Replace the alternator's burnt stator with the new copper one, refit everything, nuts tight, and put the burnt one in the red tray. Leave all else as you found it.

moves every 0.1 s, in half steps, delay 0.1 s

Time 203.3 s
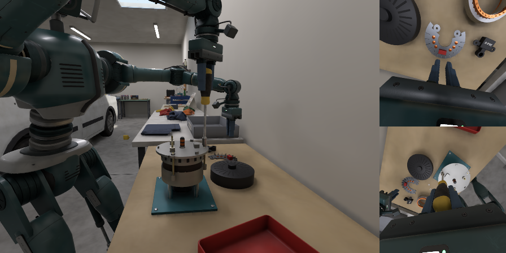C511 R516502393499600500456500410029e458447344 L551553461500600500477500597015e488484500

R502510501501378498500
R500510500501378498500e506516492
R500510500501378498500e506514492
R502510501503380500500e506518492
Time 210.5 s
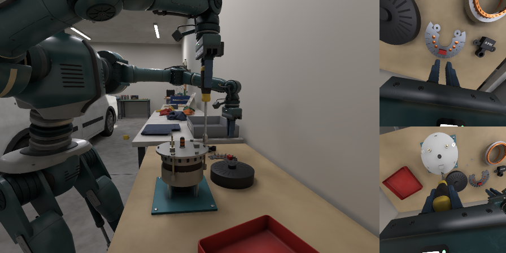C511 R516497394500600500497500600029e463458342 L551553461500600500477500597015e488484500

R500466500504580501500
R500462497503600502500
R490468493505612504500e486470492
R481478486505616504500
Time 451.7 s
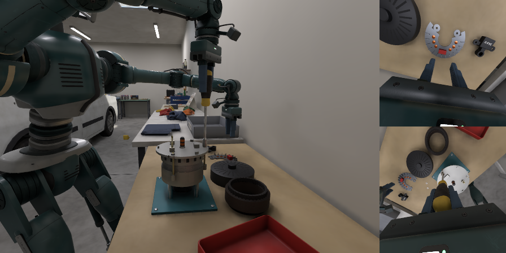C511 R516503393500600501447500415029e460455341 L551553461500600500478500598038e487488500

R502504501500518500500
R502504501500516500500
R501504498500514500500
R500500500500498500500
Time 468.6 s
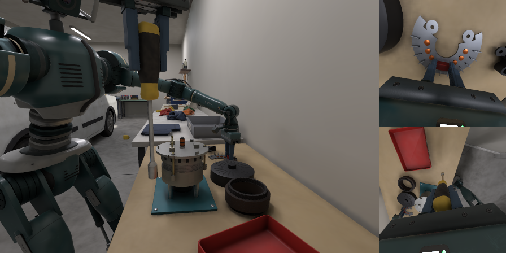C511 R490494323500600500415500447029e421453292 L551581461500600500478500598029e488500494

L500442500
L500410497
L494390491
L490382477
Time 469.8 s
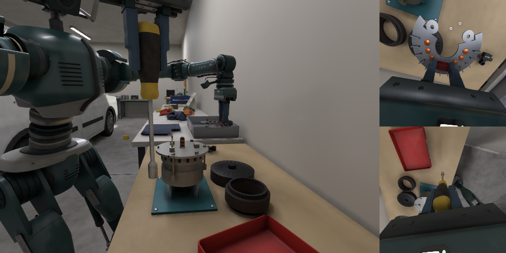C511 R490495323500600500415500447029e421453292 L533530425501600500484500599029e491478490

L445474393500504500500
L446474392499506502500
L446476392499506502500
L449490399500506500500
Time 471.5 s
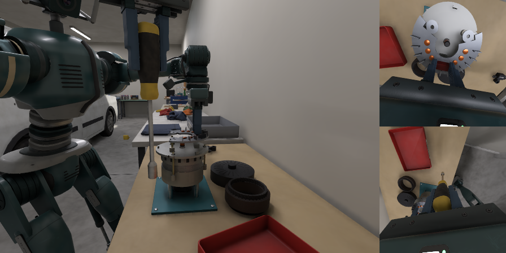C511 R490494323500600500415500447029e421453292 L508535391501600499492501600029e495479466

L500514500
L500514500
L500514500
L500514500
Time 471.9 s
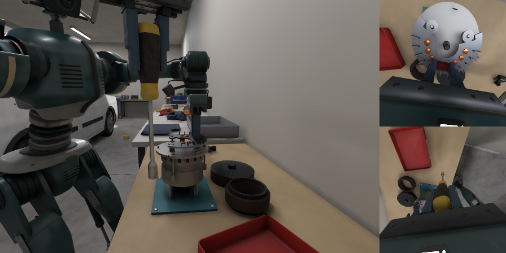C511 R490495323500600500415500447029e421453292 L508538391499600500492500600029e495481466

L500508500
hold
hold
L500500500
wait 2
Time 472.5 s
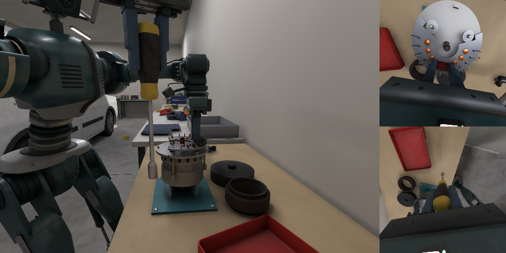C511 R490495323500600500415500447029e421453292 L508539391500600500492500600029e495481466

hold
L500498500
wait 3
L500500500500500500510
L500500500500500500509
hold
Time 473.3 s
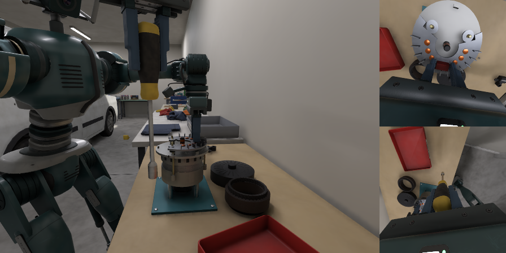C511 R490494323500600500415500447029e421453292 L508539391500600500491500600038e495481466

hold
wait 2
L500472500
L501446506500496500512
L504442531498472499500
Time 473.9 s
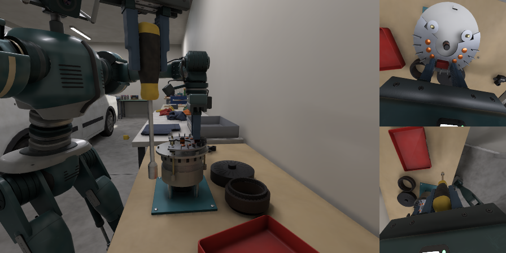C511 R490494323500600500415500447029e421453292 L508532392500600499488501599045e495478466

L509460564500444500500
L517498593500420500500
L520536610500402500500
L519556617500396500500
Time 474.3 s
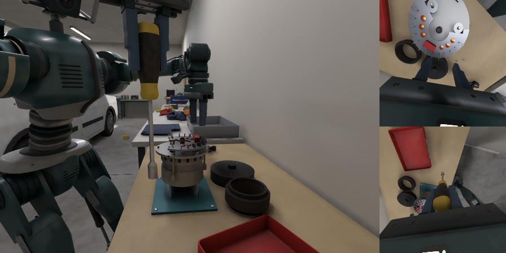C511 R490494323500600500415500447029e421453292 L512532409500600499440501580050e493478483

L520558620502394501500
L518556619499394502500
L518556619500394500500e457520593
L521556618502394501500e456514582
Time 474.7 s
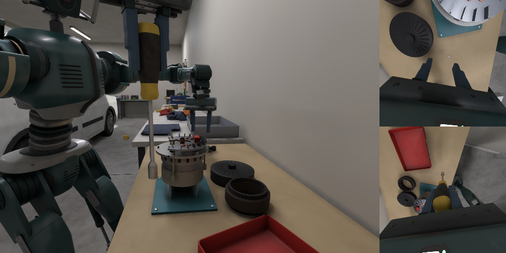C511 R490494323500600500415500447029e421453292 L516545436500600499401500512050e485483505

L520554616502396501500
L519554617500394500500
L520556620500392500500
L521556618501394498500
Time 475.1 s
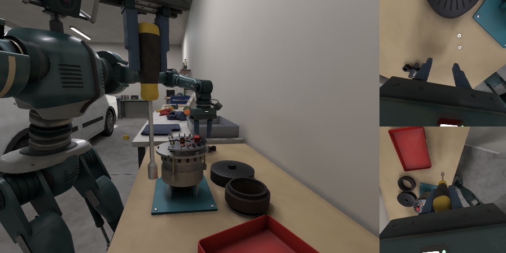C511 R490494323500600500415500447029e421453292 L521558464500600499428499430050e474487520

L519556617501394498500
L520552613500398500500
L519550607500404500500
L514538584500426500500
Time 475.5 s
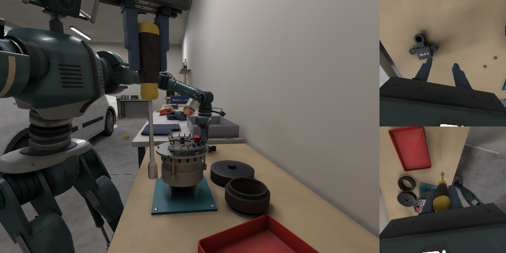C511 R490494323500600500415500447029e421453292 L524568486500600499486499401050e466490528

L511526556501450498500
L505512529501474498500
hold
hold
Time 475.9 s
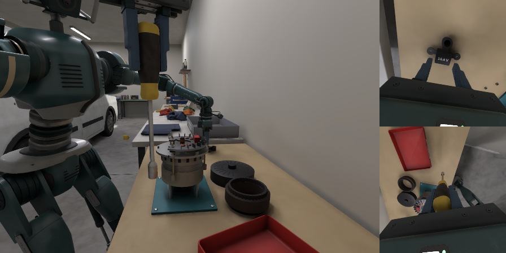C511 R490494323500600500415500447029e421453292 L526572493501600500510500401050e464491529

hold
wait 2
L501500498
Le504492498
hold
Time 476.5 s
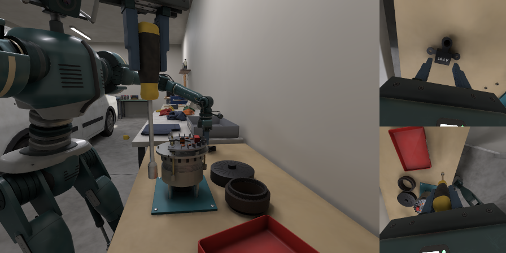C511 R490495323500600500415500447029e421453292 L526572493501600500510500400050e464490529

hold
hold
L498516499
L498530499
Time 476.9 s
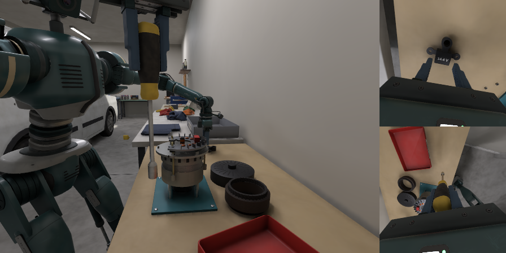C511 R490494323500600500415500447029e421453292 L526574493501600500509500400050e465490528

L499534502
L499528502
L500516500
hold
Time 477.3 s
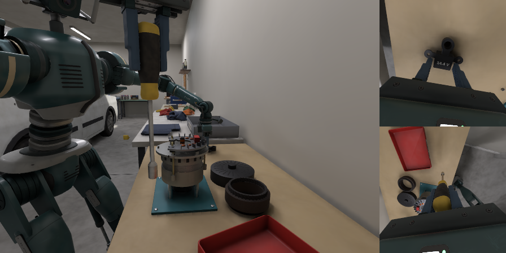C511 R490494323500600500415500447029e421453292 L526579493500600500510500400050e466492527

hold
L500500500500500500460
L500500500500498500460
L500500500500498500460
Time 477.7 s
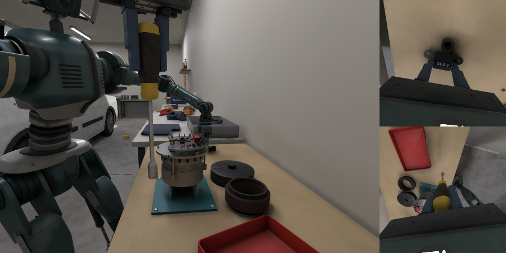C511 R490494323500600500415500447029e421453292 L526579493501600500510500401041e466492527

L500500500500500500490
L500500500500502500490
L500500500500500500490
hold
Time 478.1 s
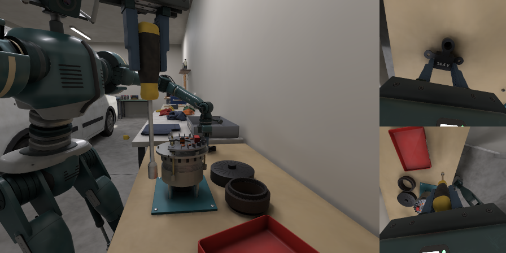C511 R490494323500600500415500447029e421453292 L526579493501600500510500401041e466492527

hold
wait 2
L500472500
L498442496
L493414480
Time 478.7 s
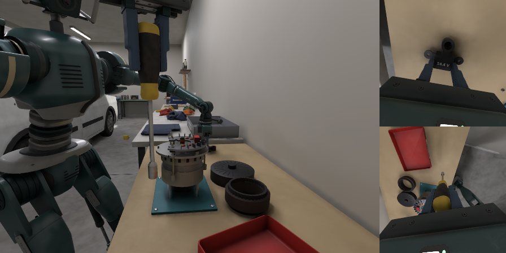C511 R490495323500600500415500447029e421453292 L526575493501600500510500401041e464491529

L485404461
L477408435
L467426415500500503500
L463440399
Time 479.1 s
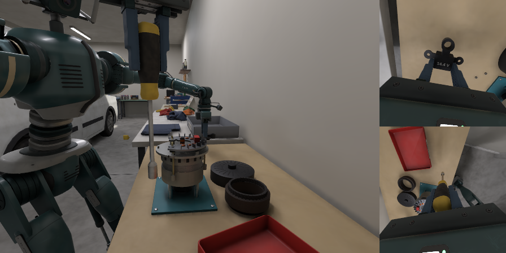C511 R490494323500600500415500447029e421453292 L521554480500600500510500401041e464487529

L461450395e535484474
L460454394e541482466
L460454394e544484458
L460454394e547486451
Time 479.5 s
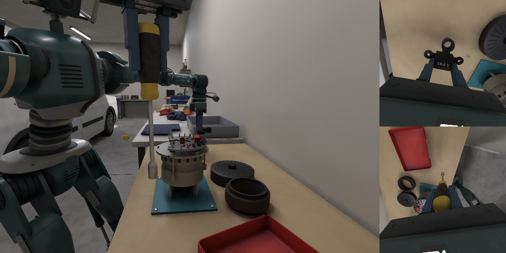C511 R490494323500600500415500447029e421453292 L513545460500600500510500401041e473483521

L461454395500502500500e549478442
L461452393
L461452393
L462452394
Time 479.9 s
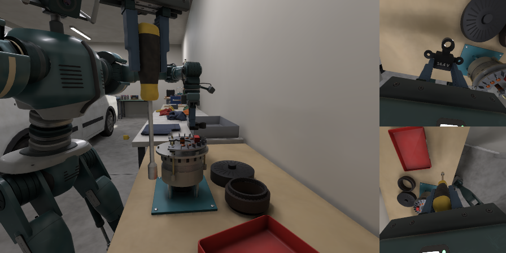C511 R490494323500600500415500447029e421453292 L503533434500600500509500400041e484478507

L461454395
L460454394
L460454394
L461456395
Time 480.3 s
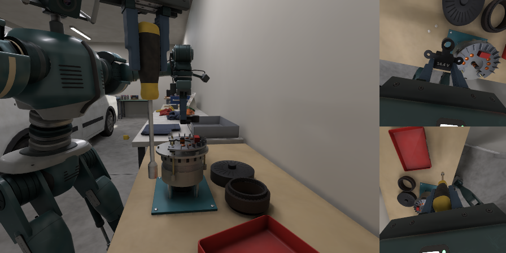C511 R490494323500600500415500447029e421453292 L495523411500600500509500400041e492473486

L461466395
L466502406
L472540424
L484556455e503516457
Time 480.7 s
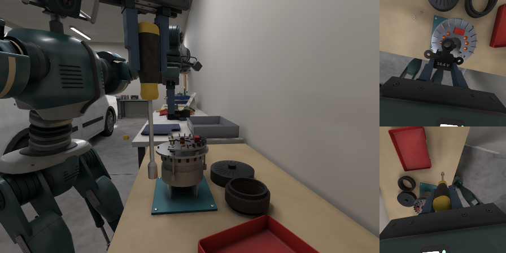C511 R489494323500600500415500447029e421453292 L487523391499600501509501400041e494472466

L495548486e502516487
L500528500
hold
hold
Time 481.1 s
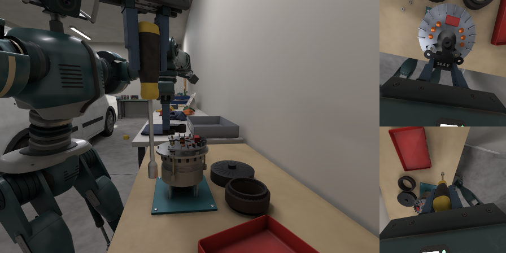C511 R490494323500600500415500447029e421453292 L486530389500600500509500400041e494474464

hold
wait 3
L499500502
hold
hold
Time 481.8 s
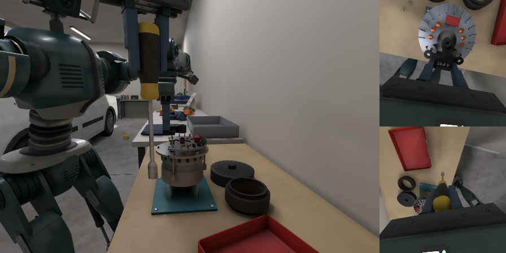C511 R490494323500600500415500447029e421453292 L486530389500600500509500400041e494474465

hold
L501516498500500497500
L501532498501500496500
L500534500
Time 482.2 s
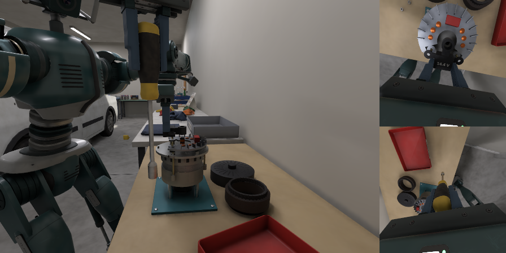C511 R490494323500600500415500447029e421453292 L486534389501600500509500400041e494475464

L500528500
L502522501
L500516500
L500514500
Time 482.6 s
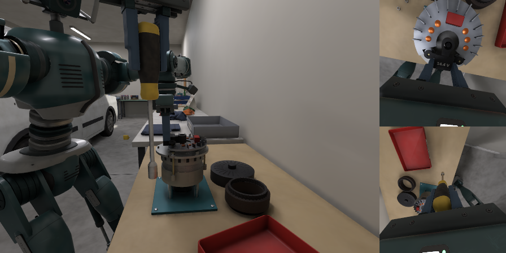C511 R490494323500600500415500447029e421453292 L486538389501600500509500400041e495478464

L500512500
L500508500
hold
L500504500500500500500
hold
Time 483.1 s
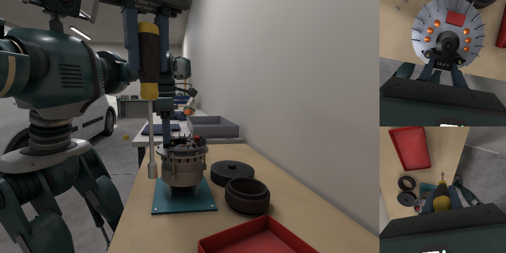C511 R490495323500600500415500447029e421453292 L486539389502600500509500400041e495479464

L500500500
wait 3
L500500500500500500510
L500500500500500500509
hold
hold
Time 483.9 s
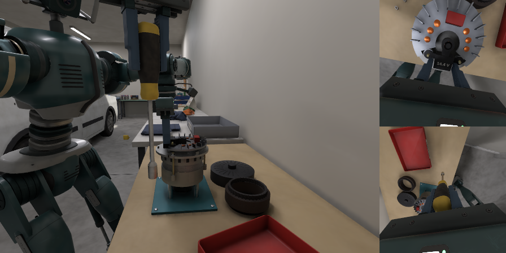C511 R490494323500600500415500447029e421453292 L486540389502600500509500400050e495479464

hold
hold
L500472503
L504444511500500500470
L517430540500498500500
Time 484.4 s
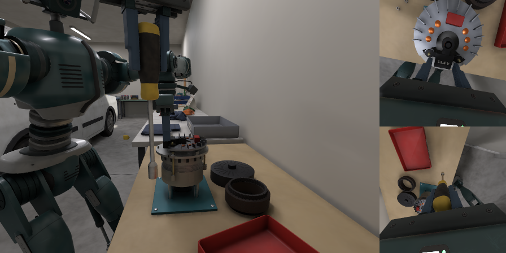C511 R490494323500600500415500447029e421453292 L487534390502600500509499400045e495476465

L529438572500496500500
L539474597499494502500
L544516611500492503500
L546542615502492501500
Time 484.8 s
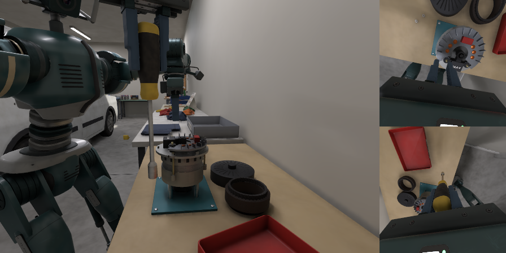C511 R490494323500600500415500447029e421453292 L496529412501600499515499401020e492474485

L547550611502492501500
L542566604502490501500
L536580592500490500500
L532598577500490500500e472534554
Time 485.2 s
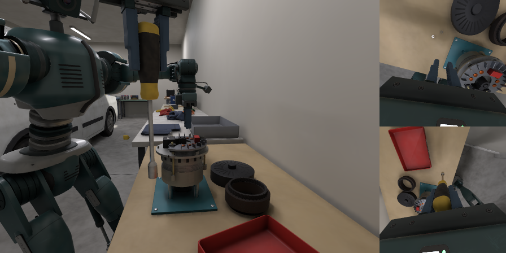C511 R490494323500600500415500447029e421453292 L504542432501600500521499402020e485482505

L525610559502490501500
L515616539502492501500
L509612522500492500500
L504590511501494498500
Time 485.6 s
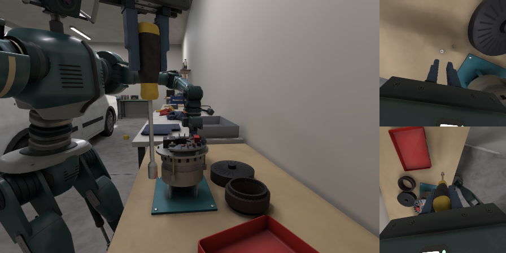C511 R490494323500600500415500447029e421453292 L508566441499600500527500404020e482491509

L502564504501496498500
L500532500
hold
hold
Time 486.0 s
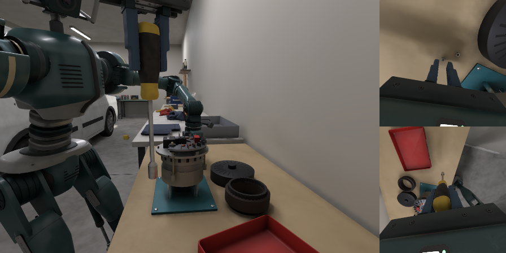C511 R490494323500600500415500447029e421453292 L508575442500600500529500404020e482495508

hold
L501520498
L500538497500502500500
L498542499
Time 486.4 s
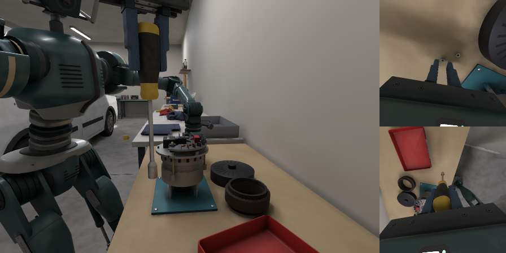C511 R490494323500600500415500447029e421453292 L508579441500600501528501404020e483497507

L498530499
L500516500
hold
hold
